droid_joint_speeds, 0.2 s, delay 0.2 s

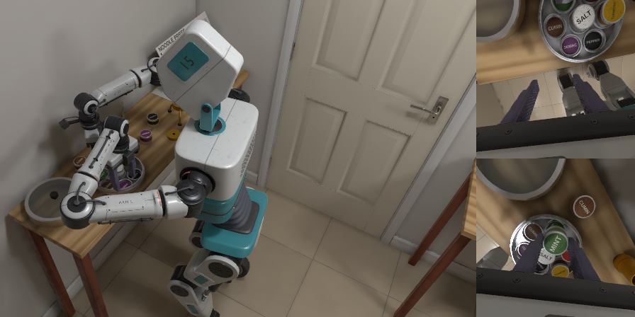R joints 102 2 -96 68 -76 89 -148, 495 36 106, 0 0 -100, 56 -83 0, 49. L joints 98 37 -80 123 103 -99 73, 340 120 128, 1 0 -100, -25 -97 -1, 70. Torso joints 333. Base. Camera -236 985 1305, 14 -68 -72, -95 -28 9

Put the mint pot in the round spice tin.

[-0.14, 0.01, -0.08, 0.04, -0.10, -0.14, 0.03, 0.68, 0.00, 0.00, 0.00, 0.00, 0.00, 0.00, 0.00, 0.46, 0.000, 0.000, 0.000, 0.00]
